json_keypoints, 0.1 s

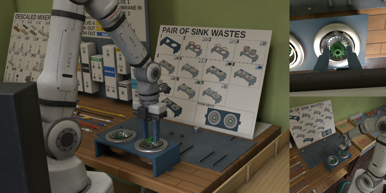R 354 -185 101, 1 0 -100, -40 -92 0, 35. Camera -828 -525 618, 92 27 -29, 27 -96 -5
{"arm": {"points": [353.4, -184.5, 221.5, 365.0, -159.5, 101.5, 343.2, -210.0, 101.5]}}

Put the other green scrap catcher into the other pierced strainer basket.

{"arm": {"points": [352.4, -183.8, 216.3, 363.2, -161.4, 96.3, 343.6, -206.8, 96.3]}}
